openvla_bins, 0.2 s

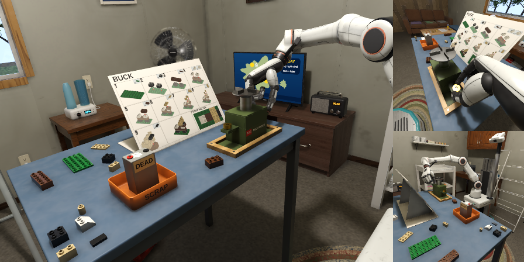R 245 -91 972, 2 99 -13, -99 4 12, 10, tips 21 44 176, 23 88 178, 8 62 104, -14 57 93, -30 56 84. Base. Camera 398, -9 -92 -37

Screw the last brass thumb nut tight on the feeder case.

129 128 128 133 178 148 0 128 133 127 129 123 127 129 128 126 128 127 127 129 128 126 128 128 128
